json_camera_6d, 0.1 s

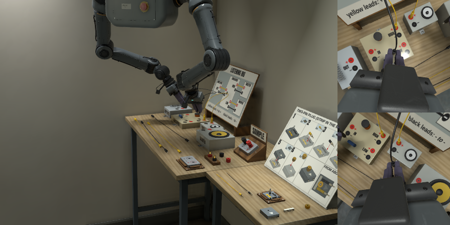R 163 -16 2309, 31 64 70, 89 5 -45, 9. L 83 -61 2483, 58 81 12, -27 33 -90, 10. Base. Camera 1580, 0 -96 -27
{"right": {"position": [0.163, -0.016, 2.309], "rotation": [0.322, -0.769, 0.552, 0.894, 0.054, -0.446], "gripper": 0.009}, "left": {"position": [0.083, -0.061, 2.483], "rotation": [0.768, -0.491, -0.410, -0.272, 0.329, -0.904], "gripper": 0.010}, "base": [0.000, 0.000, 0.000]}

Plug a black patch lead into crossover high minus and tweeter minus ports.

{"right": {"position": [0.187, -0.009, 2.347], "rotation": [0.359, -0.838, 0.412, 0.864, 0.131, -0.486], "gripper": 0.000}, "left": {"position": [0.129, -0.037, 2.467], "rotation": [0.711, -0.619, -0.335, -0.200, 0.279, -0.939], "gripper": 0.000}, "base": [0.000, 0.000, 0.000]}
